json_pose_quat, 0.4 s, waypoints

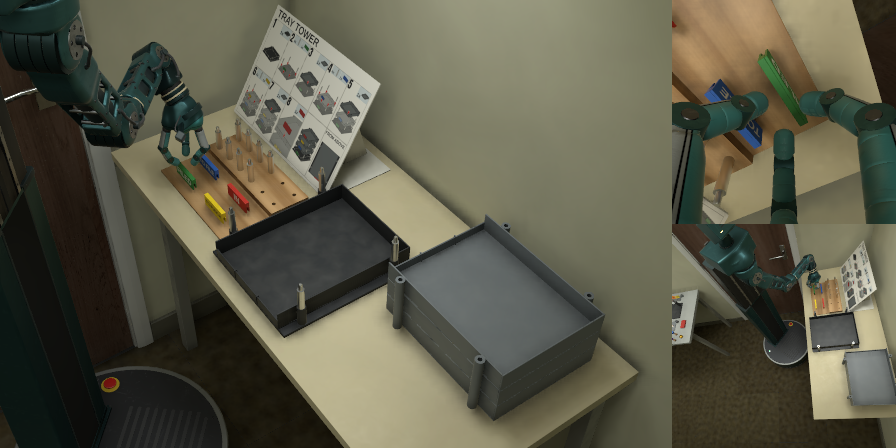R 145 406 83, -5 -5 -100, -94 33 3, 30, tips 0 -23 152, 20 12 152, -20 12 152. Base. Camera 650 -1141 1363, -7 73 -68, 100 10 0
{"arm": {"position": [0.145, 0.406, 0.083], "rotation": [0.035, 0.578, -0.815, 0.003], "gripper": 0.030, "thumb": [0.000, -0.023, 0.152], "index": [0.020, 0.012, 0.152], "middle": [-0.020, 0.012, 0.152]}, "base": [0.000, 0.000, 0.000]}

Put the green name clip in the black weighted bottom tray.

{"arm": {"position": [0.147, 0.406, 0.042], "rotation": [0.038, 0.578, -0.815, 0.000], "index": [0.020, 0.011, 0.152], "middle": [-0.020, 0.011, 0.152]}}
